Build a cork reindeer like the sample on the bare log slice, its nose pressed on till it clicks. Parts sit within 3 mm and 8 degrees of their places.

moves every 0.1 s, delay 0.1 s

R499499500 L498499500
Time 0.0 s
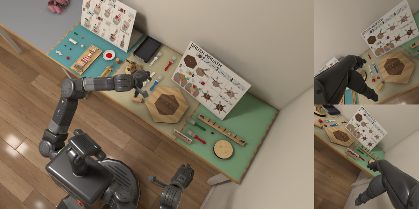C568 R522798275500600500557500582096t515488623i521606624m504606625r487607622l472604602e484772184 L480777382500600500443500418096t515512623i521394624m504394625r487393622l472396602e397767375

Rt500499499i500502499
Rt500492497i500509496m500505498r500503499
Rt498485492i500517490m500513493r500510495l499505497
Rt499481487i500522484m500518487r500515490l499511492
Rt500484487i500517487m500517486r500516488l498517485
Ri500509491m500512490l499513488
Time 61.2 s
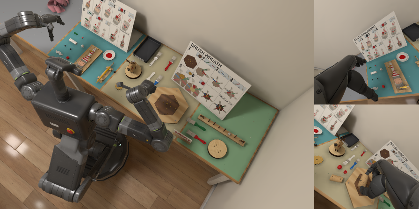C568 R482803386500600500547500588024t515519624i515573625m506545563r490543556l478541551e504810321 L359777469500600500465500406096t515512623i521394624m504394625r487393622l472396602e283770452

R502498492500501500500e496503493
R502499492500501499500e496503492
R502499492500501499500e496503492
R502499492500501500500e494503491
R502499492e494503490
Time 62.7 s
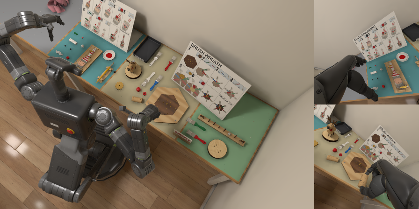C568 R488804352500600500558500582024t515519624i515573625m506545563r490543556l478541551e480820290 L359777469500600500465500406096t515512623i521394624m504394625r487393622l472396602e283770452

hold
hold
hold
R499499501
R499499502
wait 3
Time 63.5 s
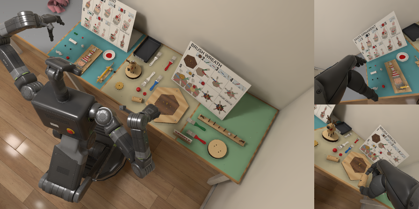C568 R488804353500600499558501581024t515519624i515573625m506545563r490543556l478541551e480819290 L359777469500600500465500406096t515512623i521394624m504394625r487393622l472396602e283770452

B498498503
B492493514
B484485528
B475477543
R501500495501500500500 B468471555
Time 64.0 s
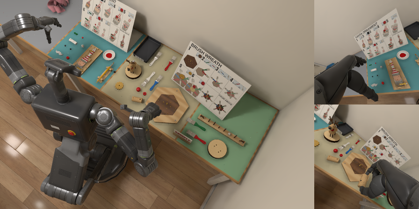C568 R490804355500600499553501585024t515519624i515573625m506545563r490543556l478541551e484819291 L354777464500600499470499404096t515512623i521394624m504394625r487393622l472396602e281770444

B463465566
B460461571
R501500502 B458459576
B458459575
B460461571
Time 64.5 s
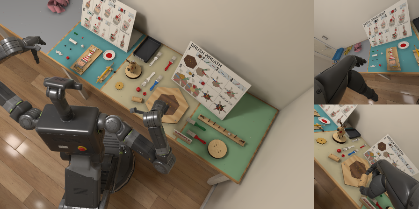C568 R498804358500600500533500594024t515519624i515573625m506545563r490543556l478541551e507820295 L342777434500600500492500400096t515512623i521394624m504394625r487393622l472396602e274770397

B463465566
B469471556
B476478543
B483485529
B492493514
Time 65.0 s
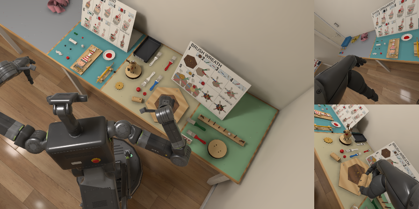C568 R506804364500600500511500599024t515519624i515573625m506545563r490543556l478541551e528820305 L336777402500600500515500401096t515512623i521394624m504394625r487393622l472396602e278770353

hold
hold
hold
hold
hold
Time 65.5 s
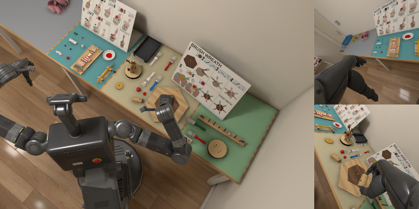C568 R505804365500600500509500600024t515519624i515573625m506545563r490543556l478541551e530820307 L335777401500600500517500401096t515512623i521394624m504394625r487393622l472396602e279770348

hold
hold
hold
R499497500 L499497499e500501503
R500491498501500500500e500491493 L500489497501500500500e502501511
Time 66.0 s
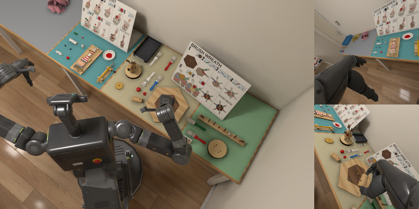C568 R506804365500600500509500600024t515519624i515573625m506545563r490543556l478541551e530820306 L336777401500600500517500401096t515512623i521394624m504394625r487393622l472396602e279770348

R500482497e500480489 L500480497e505497516
R500476497e502473490 L500475497e507492515
R499474499e504472496 L499476499e507488510
R499477502e506475501 L499479502e506486506
R498485503e505481500 L498487504499500500500e502487499
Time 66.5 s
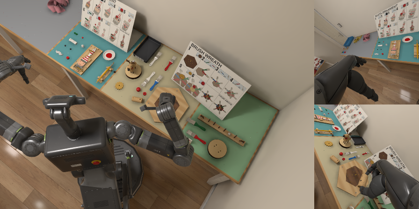C568 R506795364500600501509499600024t515519624i515573625m506545563r490543556l478541551e531810303 L336767400500600501517501401096t515512623i521394624m504394625r487393622l472396602e282767354

R498493503499500500500e503490502 L499496504
R499499502e502499504 L499502503
Re501502504
hold
R499498500 L499498500
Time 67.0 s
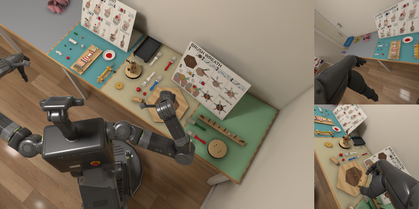C568 R506792365500600500510500600024t515519624i515573625m506545563r490543556l478541551e532806304 L336765401500600500517500401096t515512623i521394624m504394625r487393622l472396602e282764354

hold
hold
R499499501
R499499503500499500500
R499500504500497500500e502503508
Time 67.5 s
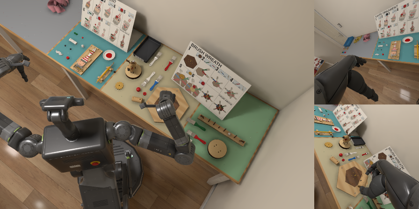C568 R506792365500600500509500600024t515519624i515573625m506545563r490543556l478541551e532805305 L336764401500600500517500401096t515512623i521394624m504394625r487393622l472396602e282764354

R498500506500496500500e503504511
R498500507500496500500e503502513
R498500509500495499500e504503514
R498499510500494499500e505504516
R497500511500494500500e504504519 Le500501501
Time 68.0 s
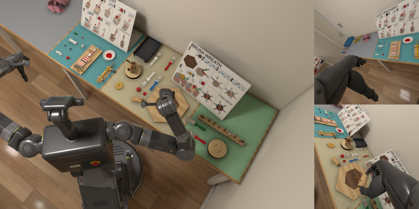C568 R505792368500600500502500600024t515519624i515573625m506545563r490543556l478541551e534807310 L336764401500600500517500401096t515512623i521394624m504394625r487393622l472396602e282764354

R496499512500493500500e504505521
R495497514500492500500t502512498e504503524
R494496517500490500500e504501524
R492494520500489500500e503496528
R491493520500488500500e503497527
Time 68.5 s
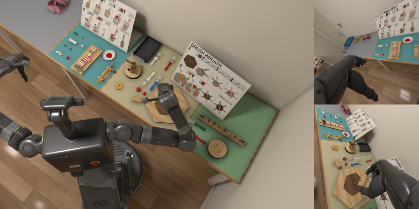C568 R504791376500600500487500599024t516519624i515573625m506545563r490543556l478541551e536808321 L336764401500600500517500401096t515512623i521394624m504394625r487393622l472396602e282764354

R491490519501488500500e501492528
R490488519501489500500e501491527
R490486518500490500500e501490526
R491485516500490500500e499487526
R492484514500491499500e499486522
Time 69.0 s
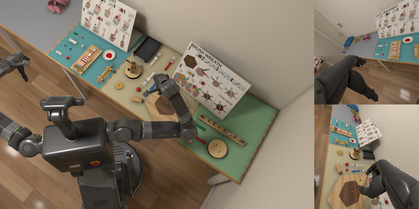C568 R499786385500600500468500595024t516519624i515573625m506545563r490543556l478541551e537804335 L336764401500600500517500401096t515512623i521394624m504394625r487393622l472396602e282764354

R492483512501492500500e498486519
R493483510501493500500e498485515
R494482508500495500500e499484512
R495482507500496500500e499483509
R496482505500496500500e498483508
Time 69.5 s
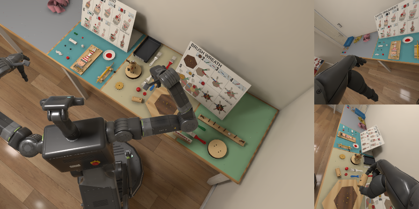C568 R496778391500600500457500590024t516519624i515573625m506545563r490543556l478541551e536797344 L336764401500600500517500401096t515512623i521394624m504394625r487393622l472396602e282764354

R498482504500497500500
R499480503500498500500
R501477501e498481503
R504474498
R507473496501501500500e498477493
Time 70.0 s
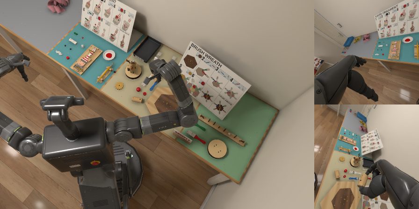C568 R496768393500600500453500588024t516519624i515573625m506545563r490543556l478541551e535788347 L336764401500600500517500401096t515512623i521394624m504394625r487393622l472396602e282764354

R510475493501503499500t499512498e499475481
R513475490500505499500e499474475
R518472486500507500500e499473470
R522473481501509500500e498475467
R524478479501510500500e497480466
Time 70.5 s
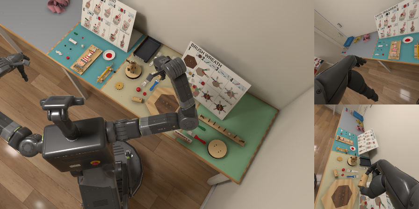C568 R502756389500600500459500591024t514520624i515574625m506545563r490543556l478541551e535776340 L336764401500600500517500401096t515512623i521394624m504394625r487393622l472396602e282764354

R526481477500510500500e496483463
R530483473500512500500e494484458
R534486468500514499500t502512498e492486454
R538491464500515499500e489490452
R543495460500516499500e488495452
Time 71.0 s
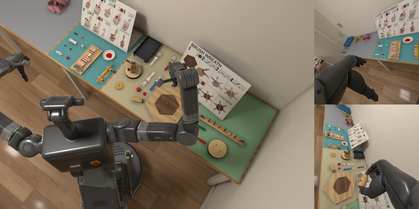C568 R518748376500600500479500598024t515520624i515574625m506545563r490543556l478541551e532768320 L336764401500600500517500401096t515512623i521394624m504394625r487393622l472396602e282764354

R552501457500519499500e487499455
R569508453500523499500e488504458
R582519450500526500500e492513467
R582529450499525499500e497521477
R569536455499521499500e501527485
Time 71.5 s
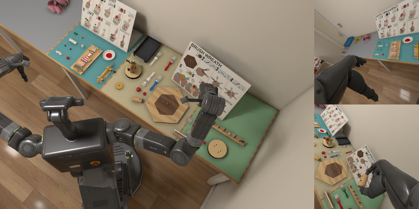C568 R547751355499600501512499599024t515519624i515573625m506545563r490543556l478541551e527770299 L336764401500600500517500401096t515512623i521394624m504394625r487393622l472396602e282764354

R553536462499517498500e503529490
R539534469499514498500e503529493
R533533471499512498500
R530536472499511499500
R526537472499510499500
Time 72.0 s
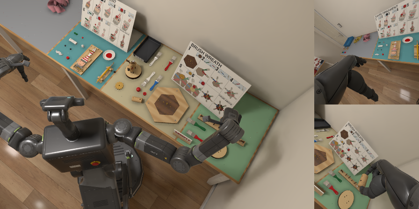C568 R574770334499600501541499591024t515519624i515573625m506545563r490543556l478541551e527784293 L336764401500600500517500401096t515512623i521394624m504394625r487393622l472396602e282764354

R522537474499509499500
R518536476499508499500e492522485
R515534479500507499500
R512530481500507499500
R509528484500506499500
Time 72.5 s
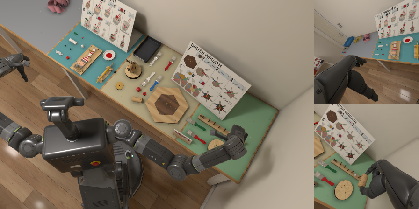C568 R586790321499600500554500584024t515519624i515573625m506545563r490543556l478541551e524796286 L336764401500600500517500401096t515512623i521394624m504394625r487393622l472396602e282764354

R507525486499505499500
R505522488500504500500
R504517491500503500500
R502513493500502500500
R501509496
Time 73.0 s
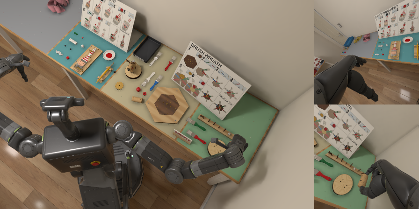C568 R590804313500600501561500579024t515519624i515573625m506545563r490543556l478541551e521805283 L336764401500600500517500401096t515512623i521394624m504394625r487393622l472396602e282764354

R500505498
hold
R499499500499501500500
hold
hold
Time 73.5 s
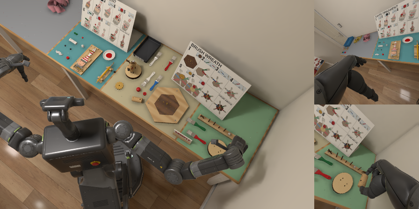C568 R590806312500600500562500578024t515519624i515573625m506545563r490543556l478541551e520807282 L336764401500600500517500401096t515512623i521394624m504394625r487393622l472396602e282764354

hold
hold
R498498501
hold
R498498502
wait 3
R504508497
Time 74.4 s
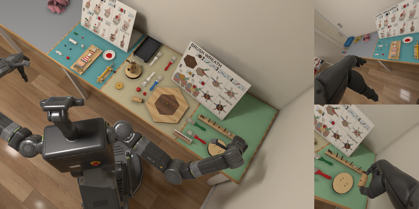C568 R590806312500600500562501578024t515519624i515573625m506545563r490543556l478541551e520807282 L336764401500600500517500401096t515512623i521394624m504394625r487393622l472396602e282764354

R511519493501499499500
R518530488501498500500
R522537486500497500500
R524541485
R523542486500498499500
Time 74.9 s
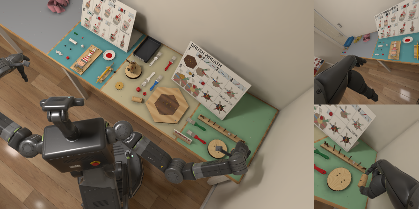C568 R597817308499600501560500580024t515519624i515573625m506545563r490543556l478541551e521810284 L336764401500600500517500401096t515512623i521394624m504394625r487393622l472396602e282764354

R518539489500498499500
R514538491500498499500
R509535494
R506533497
R503528498
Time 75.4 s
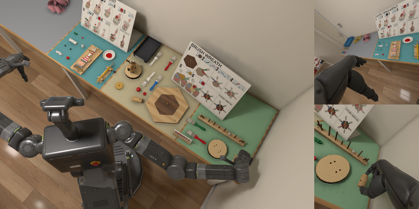C568 R607840302500600501558499582024t515519624i515573625m506545563r490543556l478541551e523813288 L336764401500600500517500401096t515512623i521394624m504394625r487393622l472396602e282764354

R501523499
R500515500
R499509500
Rt500512498
hold
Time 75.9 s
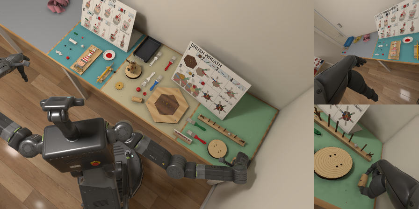C568 R607850301500600501558499582024t515519624i515573625m506545563r490543556l478541551e522818289 L336764401500600500517500401096t515512623i521394624m504394625r487393622l472396602e282764354

hold
Rt500506499i501494499
Rt501500500i500499500
Rt501499500i500501500
Rt501499500i500502500
Rt500498500i500502500
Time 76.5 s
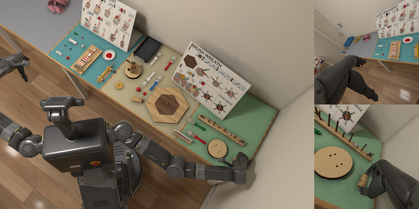C568 R607850301500600501558499582026t515518624i515574625m506545563r490543556l478541551e522818289 L336764401500600500517500401096t515512623i521394624m504394625r487393622l472396602e282764354

Rt500497500i500502500
Rt500496500i500504500m500499504r500498504l500500502
Rm500500506l500499503
Rm500500506r500498507l501498506
Rm500500506r500500504
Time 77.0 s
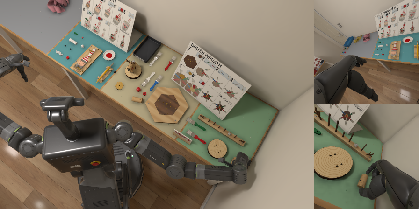C568 R607849301500600501558499582032t515514624i515579625m506544567r490542559l478541553e522818289 L336764401500600500517500401096t515512623i521394624m504394625r487393622l472396602e282764354

Rm500499505r500500504l500500503
Rl500500502
Rm500500502r500500502l500500502
hold
R499495501r500499501
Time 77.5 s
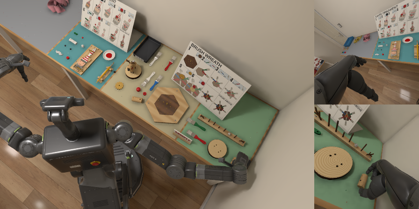C568 R607849301500600501558499582033t515513624i515580625m506543574r490541565l478539559e522818289 L336764401500600500517500401096t515512623i521394624m504394625r487393622l472396602e282764354

R499489501r500499501
R499482501
R499477501
R499477501
R499481500
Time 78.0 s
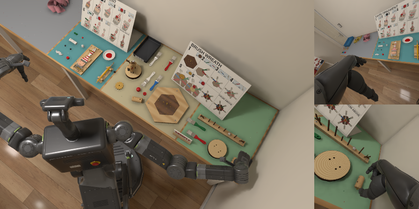C568 R608842301500600501558499582033t515513624i515580625m506544574r490540566l478540559e523815289 L336764401500600500517500401096t515512623i521394624m504394625r487393622l472396602e282764354

R498487500
hold
hold
hold
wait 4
R499487501t500506500i500494500
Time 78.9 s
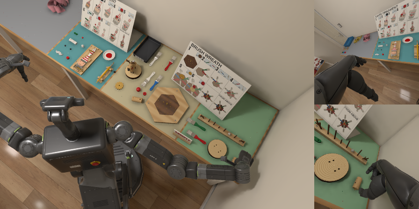C568 R607839301500600501558499582033t515513624i515580625m506544574r490540566l478540559e523812289 L336764401500600500517500401096t515512623i521394624m504394625r487393622l472396602e282764354

R499474501t500511500i500489500
R499463501t500512500i500488500
R499460501t500504500i500499500
R499458502t500510498i501489498m500500499r500500499l501500499
R497458503t500501500i500497500m499500500r500500501l501500500e503469500
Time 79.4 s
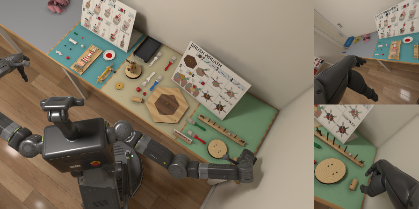C568 R607826301500600501558499582017t515524624i515569625m506544574r490540566l478540559e525804289 L336764401500600500517500401096t515512623i521394624m504394625r487393622l472396602e282764354

R491460511500499500500t500503500i500497500m500500501
R483465520500498500500t501512497i502489497m500500499r500500499l500500499
R474477534500497500500t500500501i499500500m501500500r500500499l500500501
R467489542500496500500t500506499i500494499m500500499l500499500
R464497546500496500500t499494502i498506502m500500501r500500501l500500501
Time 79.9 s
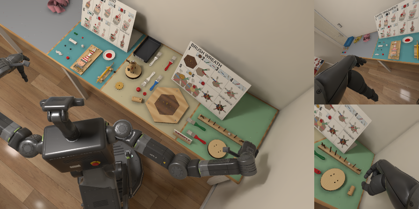C568 R603809306500600501556499583002t516534623i517559624m506543574r490540565l479540559e525799287 L336764401500600500517500401096t515512623i521394624m504394625r487393622l472396602e282764354

R464499547500495500500
R463500548500495501500t500495501
R462499547501495501500i500502500
R459499546501495501500
R458499544501495500500
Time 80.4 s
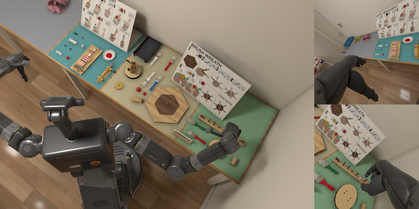C568 R584808332501600500549499587011t515528625i515565626m506544575r490540566l479539560e523812287 L336764401500600500517500401096t515512623i521394624m504394625r487393622l472396602e282764354

R457499542500496500500
R454499541500495501500
R454499539500495501500
R453499539501495501500
R454499538501496501500
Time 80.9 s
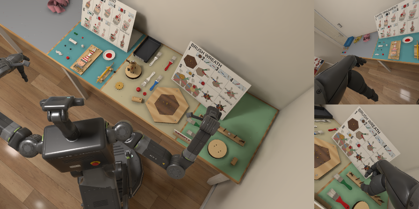C568 R562808353501600500542500591011t515528625i515565625m506544575r490540566l479539560e523817290 L336764401500600500517500401096t515512623i521394624m504394625r487393622l472396602e282764354

R453499538500495501500
R453499538500495500500e507488506
R453499538500495500500e509485508
R452499538500495501500e512485516
R453499538501496501500e514487524
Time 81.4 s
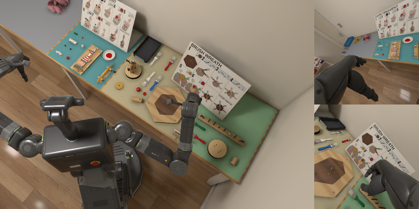C568 R541808370501600500535499594011t515528625i515565625m506544575r490540566l479539560e526813294 L336764401500600500517500401096t515512623i521394624m504394625r487393622l472396602e282764354

R454499538501496500500e515487530
R454499538500495500500
R454499538500495500500
R453499538500495501500
R454499537501496501500
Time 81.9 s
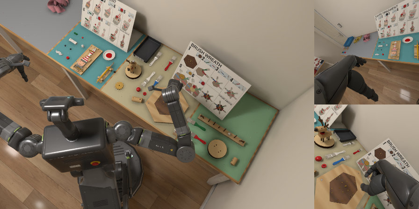C568 R515808392501600500527500596011t515528625i515565625m506544575r490540566l479539560e534805310 L336764401500600500517500401096t515512623i521394624m504394625r487393622l472396602e282764354

R454499537501495500500
R454499536500495500500
R453499537500495500500
R453499537500496500500
R453499537500496500500
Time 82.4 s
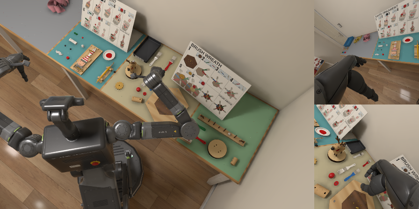C568 R492808411500600500519500598011t515528625i515565625m506544575r490540566l479539560e537795337 L336764401500600500517500401096t515512623i521394624m504394625r487393622l472396602e282764354

R453498535501496500500
R452498533501495500500
R450499531501495500500e476486554
R448499529500495500500
R447498527501496500500
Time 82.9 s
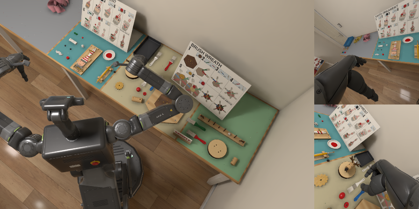C568 R470808427500600500511500599011t515528625i515565625m506544575r490540566l479539560e529788367 L336764401500600500517500401096t515512623i521394624m504394625r487393622l472396602e282764354

R447499525501496501500
R447499524501496501500
R448500524501495500500
R450505523500496500500
R454513520500496500500e467499527
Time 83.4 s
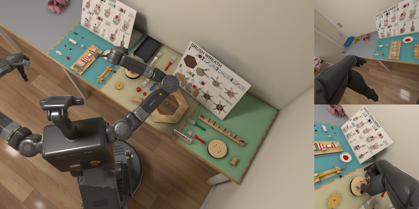C568 R441808443500600500503500600011t515528625i515565625m506544575r490540566l479539560e511784390 L336764401500600500517500401096t515512623i521394624m504394625r487393622l472396602e282764354

R469527513
R485539506
R496547501
R500547500501499501500
R501547499e506520497
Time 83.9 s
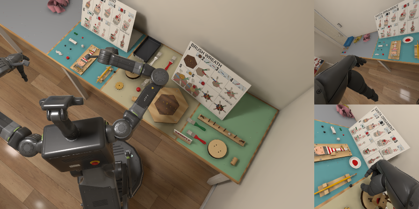C568 R427821449501600499500501600011t515528625i515565625m506544575r490540566l479539560e501789399 L335764401500600500517500401096t515512623i521394624m504394625r487393622l472396602e282764354

R501546499e503518498
R500538499
R500528499
R500514499
hold
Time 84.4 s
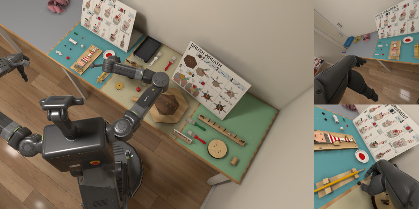C568 R427843450500600500499500600011t515528625i515565625m506544575r490540566l479539560e502798398 L336764401500600500517500401096t515512623i521394624m504394625r487393622l472396602e282764354

hold
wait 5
R501499499
R501499498
R501499497
R501499498
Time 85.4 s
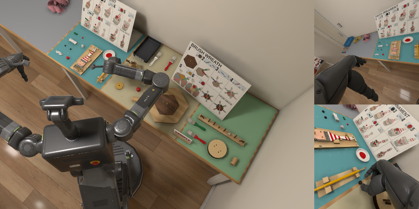C568 R427846449500600500499500600011t515528625i515565625m506544575r490540566l479539560e503798398 L336764401500600500517500401096t515512623i521394624m504394625r487393622l472396602e282764354

hold
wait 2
R501506499
R501513499
R501516499
R500512499
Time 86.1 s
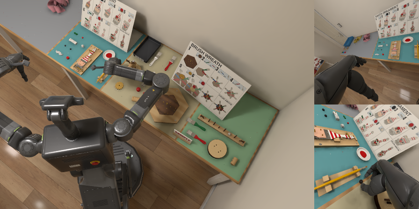C568 R428849449500600500499500600011t515528625i515565625m506544575r490540566l479539560e503800397 L336764401500600500517500401096t515512623i521394624m504394625r487393622l472396602e282764354

R500507499
hold
hold
hold
R500499499
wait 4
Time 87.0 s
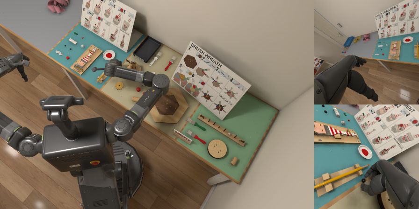C568 R428853449500600500499500600011t515528625i515565625m506544575r490540566l479539560e503802397 L336764401500600500517500401096t515512623i521394624m504394625r487393622l472396602e282764354

hold
R500501499
R500504500
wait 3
Rt500506500i500496500
hold
Rt500507500i500495500
